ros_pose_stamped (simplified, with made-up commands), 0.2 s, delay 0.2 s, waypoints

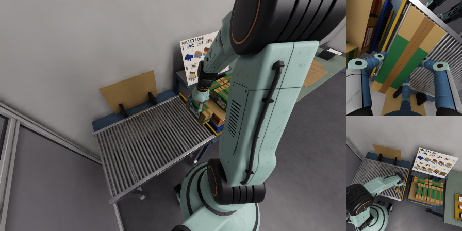R 347 -186 188, 1 1 -100, -1 100 1, 53, tips 0 -47 146, 20 19 144, -20 19 144. Base. Head -31 55. Camera 32 172 748, 49 -30 -82, -52 -85 0
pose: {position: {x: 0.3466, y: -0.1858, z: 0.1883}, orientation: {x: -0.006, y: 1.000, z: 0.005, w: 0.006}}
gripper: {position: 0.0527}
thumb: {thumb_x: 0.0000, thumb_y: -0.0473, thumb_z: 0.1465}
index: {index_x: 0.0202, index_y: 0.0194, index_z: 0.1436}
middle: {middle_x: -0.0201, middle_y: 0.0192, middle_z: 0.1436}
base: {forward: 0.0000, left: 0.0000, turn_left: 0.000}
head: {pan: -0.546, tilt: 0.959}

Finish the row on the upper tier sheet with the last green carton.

pose: {position: {x: 0.3373, y: -0.2972, z: 0.1683}, orientation: {x: -0.004, y: 0.996, z: -0.087, w: 0.003}}
gripper: {position: 0.0382}
thumb: {thumb_x: 0.0000, thumb_y: -0.0190, thumb_z: 0.1402}
index: {index_x: 0.0112, index_y: 0.0004, index_z: 0.1366}
middle: {middle_x: -0.0121, middle_y: 0.0012, middle_z: 0.1366}
base: {forward: -0.0001, left: -0.0004, turn_left: 0.000}
head: {pan: -0.546, tilt: 0.953}
